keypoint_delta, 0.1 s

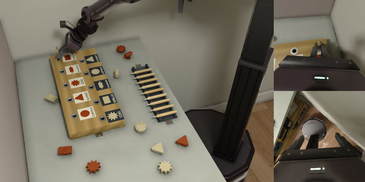R 235 799 1445, 0 100 0, 48 0 88, 110. L -352 926 1216, -70 71 -7, -10 0 99, 11. Base. Camera 1788, 0 69 72, 100 0 0

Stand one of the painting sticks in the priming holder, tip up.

R500500500 L500501500502502489500502512 B500500500
